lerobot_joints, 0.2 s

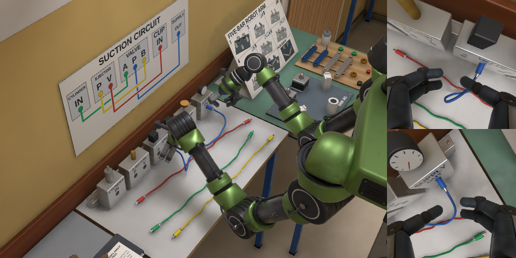R joints 13 23 100 42 -93 114, 656 -265 88, 29 1 -96, -45 -88 -14, 28, tips 0 -23 129, 12 22 130, -12 22 130. L joints -14 27 96 23 -87 120, 671 59 92, 32 13 -94, 29 -96 -4, 28, tips 0 23 129, 12 -22 130, -12 -22 130. Torso joints 522. Base. Camera -97 996 1384, 41 -59 -70, -82 -57 0
{"right_j1.pos": 12.8, "right_j2.pos": 23.4, "right_j3.pos": 100.4, "right_j4.pos": 42.2, "right_j5.pos": -92.7, "right_j6.pos": 114.3, "right_grip.pos": 22, "right_thumb_x.pos": 0.0, "right_thumb_y.pos": -23.3, "right_thumb_z.pos": 129.4, "right_index_x.pos": 11.5, "right_index_y.pos": 22.4, "right_index_z.pos": 130.5, "right_middle_x.pos": -11.5, "right_middle_y.pos": 21.6, "right_middle_z.pos": 130.4, "left_j1.pos": -13.9, "left_j2.pos": 27.3, "left_j3.pos": 96.3, "left_j4.pos": 23.2, "left_j5.pos": -87.5, "left_j6.pos": 119.9, "left_grip.pos": 22, "left_thumb_x.pos": 0.0, "left_thumb_y.pos": 23.2, "left_thumb_z.pos": 129.5, "left_index_x.pos": 11.5, "left_index_y.pos": -22.0, "left_index_z.pos": 130.3, "left_middle_x.pos": -11.5, "left_middle_y.pos": -22.4, "left_middle_z.pos": 130.3, "t1.pos": 521.8, "forward.pos": 0.0, "left.pos": 0.0, "turn_left.pos": 0.0}

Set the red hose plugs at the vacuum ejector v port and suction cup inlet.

{"right_j1.pos": 10.1, "right_j2.pos": 17.3, "right_j3.pos": 110.9, "right_j4.pos": 29.7, "right_j5.pos": -88.7, "right_j6.pos": 121.1, "right_grip.pos": 22, "right_thumb_x.pos": 0.0, "right_thumb_y.pos": -23.5, "right_thumb_z.pos": 129.5, "right_index_x.pos": 11.5, "right_index_y.pos": 22.1, "right_index_z.pos": 131.0, "right_middle_x.pos": -11.5, "right_middle_y.pos": 21.7, "right_middle_z.pos": 130.1, "left_j1.pos": -11.7, "left_j2.pos": 23.4, "left_j3.pos": 101.7, "left_j4.pos": 18.9, "left_j5.pos": -85.5, "left_j6.pos": 120.2, "left_grip.pos": 23, "left_thumb_x.pos": 0.0, "left_thumb_y.pos": 23.5, "left_thumb_z.pos": 129.3, "left_index_x.pos": 11.5, "left_index_y.pos": -22.2, "left_index_z.pos": 130.2, "left_middle_x.pos": -11.5, "left_middle_y.pos": -22.3, "left_middle_z.pos": 130.3, "t1.pos": 521.8, "forward.pos": -0.3, "left.pos": 0.0, "turn_left.pos": 0.0}
